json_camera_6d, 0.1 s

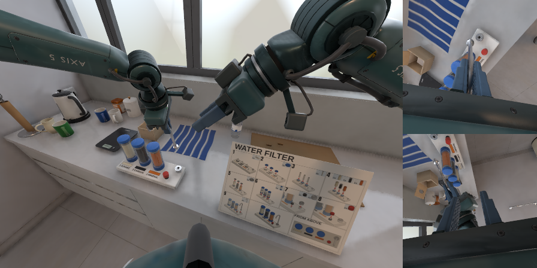R 4 -29 276, -65 43 62, -33 58 -74, 35. L -114 -19 453, 2 53 85, -3 85 -53, 9. Base. Camera 602, 0 -79 -62
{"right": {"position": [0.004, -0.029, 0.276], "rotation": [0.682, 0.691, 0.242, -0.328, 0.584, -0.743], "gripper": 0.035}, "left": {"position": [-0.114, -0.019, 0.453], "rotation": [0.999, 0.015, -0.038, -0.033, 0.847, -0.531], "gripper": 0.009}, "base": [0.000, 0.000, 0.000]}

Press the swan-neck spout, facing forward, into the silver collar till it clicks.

{"right": {"position": [0.003, -0.029, 0.276], "rotation": [0.681, 0.691, 0.243, -0.327, 0.583, -0.743], "gripper": 0.035}, "left": {"position": [-0.114, -0.015, 0.464], "rotation": [0.992, -0.086, 0.094, 0.124, 0.818, -0.562], "gripper": 0.000}, "base": [0.000, 0.000, 0.000]}
